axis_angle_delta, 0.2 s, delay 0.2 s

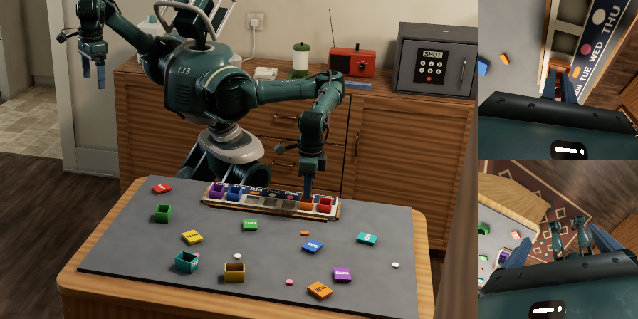R 415 31 296, 0 0 -100, 0 -100 0, 110. L 35 615 75, -1 1 -100, -71 -71 0, 11. Base. Camera 1060 1808 905, -50 -75 -43, -84 54 3

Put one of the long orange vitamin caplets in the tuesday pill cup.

left position: 0.0 0.0 -2.0; gripper: 0.9
base: 0.0 0.0 0.0
